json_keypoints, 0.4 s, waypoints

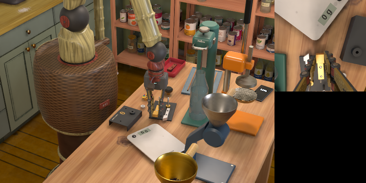R 457 64 45, 1 0 -100, -86 -50 -1, 22. Camera 1482 -1096 1116, -59 61 -53, 72 70 -1
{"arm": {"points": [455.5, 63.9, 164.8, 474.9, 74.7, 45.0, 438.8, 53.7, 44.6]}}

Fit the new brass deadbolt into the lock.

{"arm": {"points": [455.3, 63.3, 156.1, 471.1, 72.7, 36.3, 442.0, 55.6, 35.8]}}
